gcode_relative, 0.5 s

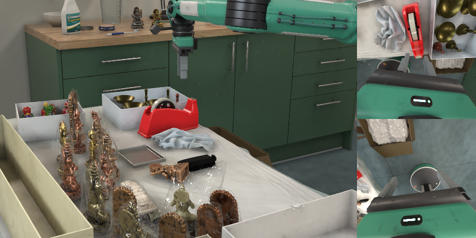R 574 70 327, 0 0 -100, 0 -100 0, 110. L 512 612 186, -1 1 -100, 95 -32 -1, 38. Camera -891 1421 561, 83 -47 -31, -49 -87 1

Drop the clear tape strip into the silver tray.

T2 G91 G1 X1.0 Y1.2 Z-28.2 A-0.2 B-0.2 C18.5 S38.0
